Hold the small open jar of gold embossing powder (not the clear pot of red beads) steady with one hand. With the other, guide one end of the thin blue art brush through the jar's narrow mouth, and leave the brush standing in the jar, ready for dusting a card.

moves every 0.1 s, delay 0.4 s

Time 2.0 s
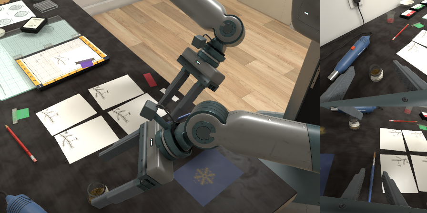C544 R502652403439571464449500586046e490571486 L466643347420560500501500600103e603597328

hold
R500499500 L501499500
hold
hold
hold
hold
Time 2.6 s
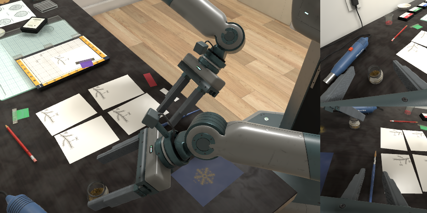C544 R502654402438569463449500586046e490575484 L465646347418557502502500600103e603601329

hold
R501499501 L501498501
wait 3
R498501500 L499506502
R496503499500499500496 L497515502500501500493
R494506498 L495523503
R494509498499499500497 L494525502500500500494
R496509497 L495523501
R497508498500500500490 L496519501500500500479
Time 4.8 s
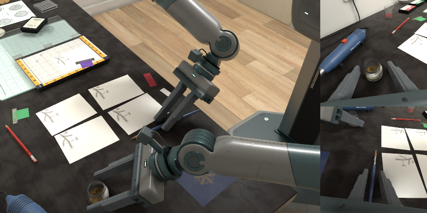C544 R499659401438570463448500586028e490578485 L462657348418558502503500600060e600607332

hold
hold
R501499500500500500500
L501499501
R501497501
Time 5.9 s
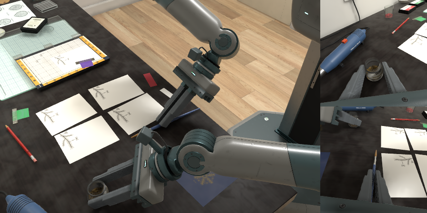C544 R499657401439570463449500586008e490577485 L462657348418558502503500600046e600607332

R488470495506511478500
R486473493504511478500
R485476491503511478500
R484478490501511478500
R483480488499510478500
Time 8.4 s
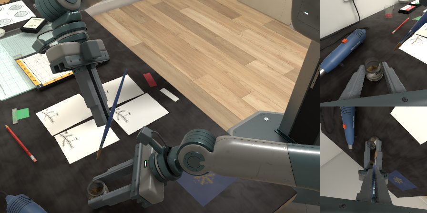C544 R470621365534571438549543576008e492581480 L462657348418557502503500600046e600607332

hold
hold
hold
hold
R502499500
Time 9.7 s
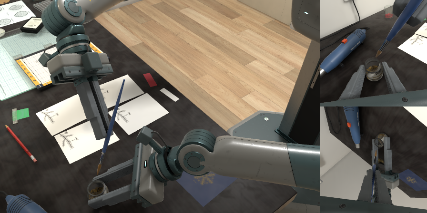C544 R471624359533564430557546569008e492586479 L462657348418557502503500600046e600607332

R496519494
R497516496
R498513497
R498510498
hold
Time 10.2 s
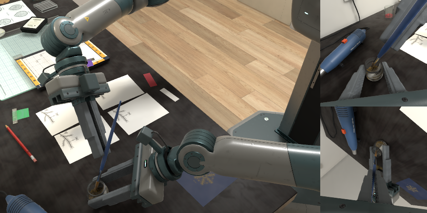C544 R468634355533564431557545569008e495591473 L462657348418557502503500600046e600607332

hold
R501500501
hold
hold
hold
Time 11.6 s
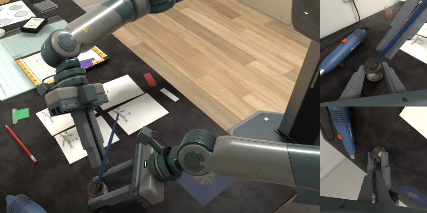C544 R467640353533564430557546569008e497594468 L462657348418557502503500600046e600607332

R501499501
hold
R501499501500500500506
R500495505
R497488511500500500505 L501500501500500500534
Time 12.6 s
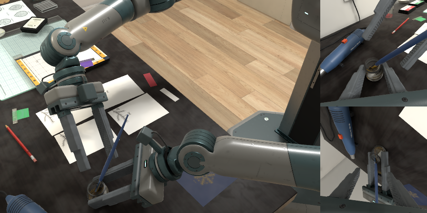C544 R466638354533564431557545569072e497593469 L462658348418557503503500600058e600607332

R499456537500500500503 L535467499
R504463532 L540459500
R507471526 L541455500
R507482517 L536459500
L528466500
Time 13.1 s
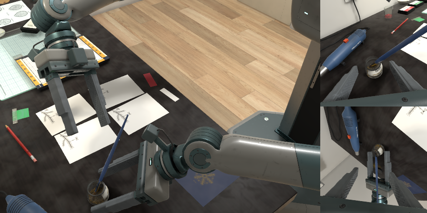C544 R461623368533564430557545568082e491586483 L465655348418558502503500600085e604606329

L518478500
L510488500
R501499501
hold
hold
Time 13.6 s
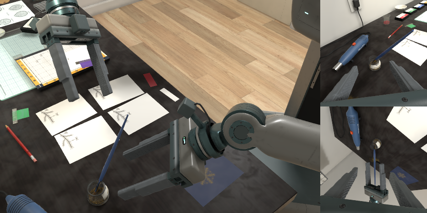C544 R463612378532564430557545568085e488581495 L481638347418557502503500600085e617598320

hold
hold
hold
hold
hold
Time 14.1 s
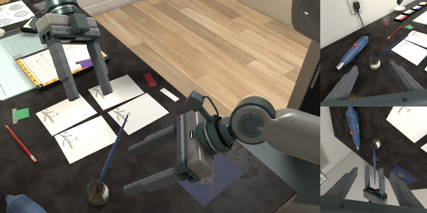C544 R463612378533564430557545569085e488581495 L483635347418558502503500600085e619596318

hold
hold
hold
hold
hold
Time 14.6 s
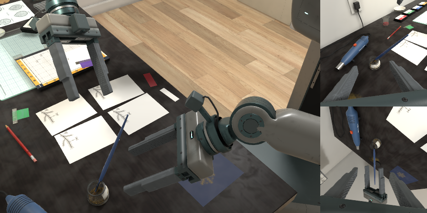C544 R463612378533564430557545569085e488581495 L483635347418558503503500600085e619596318

done
